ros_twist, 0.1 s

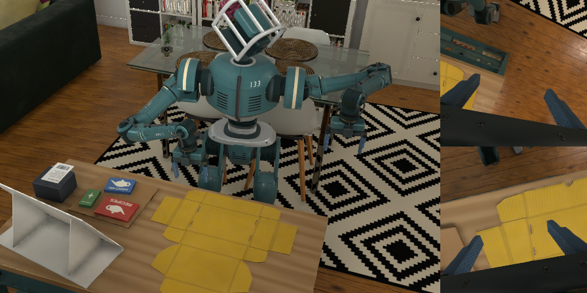R 388 -137 109, 4 8 -100, 14 99 9, 110. L 300 406 249, 0 0 -100, 0 100 0, 110. Base. Camera 1765 191 1252, -81 -13 -58, -17 99 1

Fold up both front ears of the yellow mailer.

right_twist: {linear: {x: -0.015, y: -0.010, z: -0.001}, angular: {x: 0.01, y: 0.04, z: -0.02}}
right_gripper: {position: 0.110}
left_twist: {linear: {x: 0.000, y: 0.000, z: 0.000}, angular: {x: 0.00, y: 0.00, z: 0.00}}
left_gripper: {position: 0.110}
cmd_vel: {linear: {x: 0.000, y: 0.000}, angular: {z: 0.00}}
